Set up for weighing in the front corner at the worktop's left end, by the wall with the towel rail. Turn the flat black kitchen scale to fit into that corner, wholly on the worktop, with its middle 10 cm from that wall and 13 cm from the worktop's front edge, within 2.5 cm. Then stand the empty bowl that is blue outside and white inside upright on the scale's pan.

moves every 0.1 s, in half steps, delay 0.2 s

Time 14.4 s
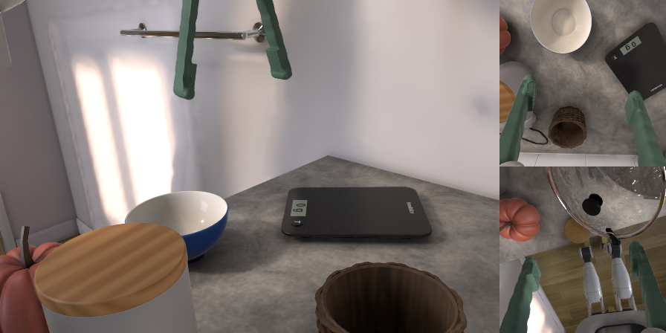C521 R385520344500600500416500445124e318439318 L492528393500600500583500555124e454436455

hold
L516508500497502500500
L536522501493506499500
L560536503487510497500
L578546502483512496500
L588550503481514495500
L588550503482514493500
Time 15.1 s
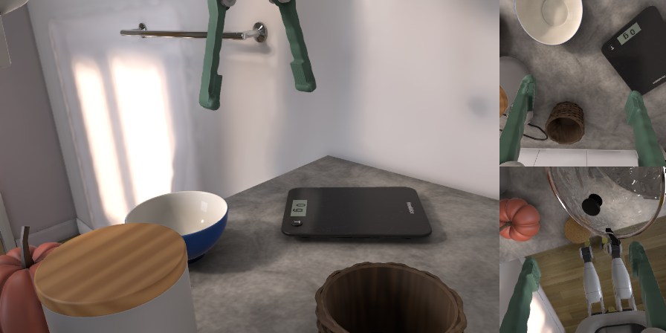C521 R385520344500600500416500445124e317439318 L507536393501599489588504548124e459443458

L587552501482514493500
L584556502484514492500
L581562502482514490500
L577566501479514491500
L571572502479514491500
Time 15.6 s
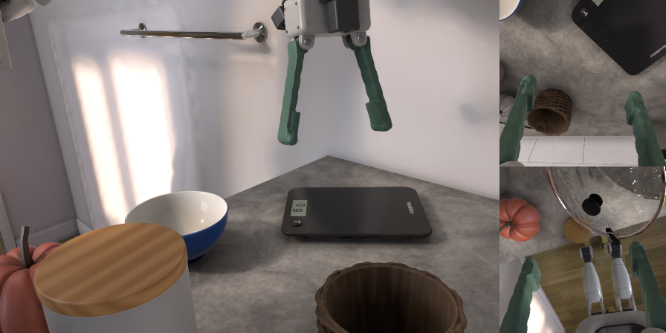C521 R385520344500600500416500445124e317439318 L530552394504596473594506534124e467457460

L565576499480514489500
L555580499479514488500
L547584500479514488500
L534576499482512488500
L523560498486508491500
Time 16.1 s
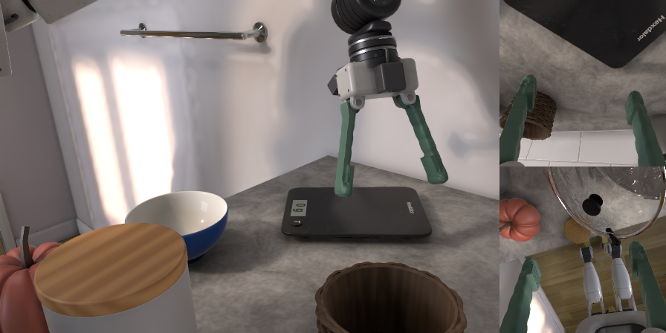C521 R385520344500600500416500445124e317439318 L544572394507590457598503521124e474475463

L513534497491504495500
L504514498495502496500
hold
L498498499
hold
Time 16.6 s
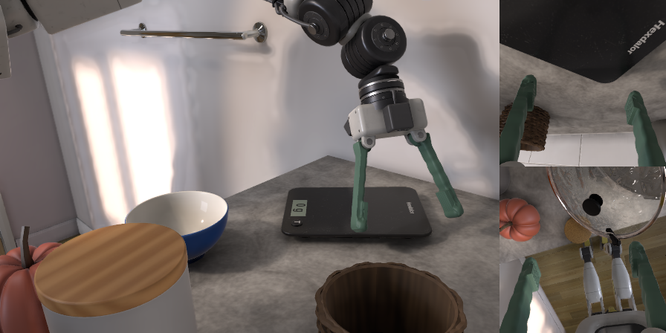C521 R385520344500600500416500445124e318439318 L547580394508587451599500517124e475482464

L499512502
L496532502
L496538505
L494532508
L491520514
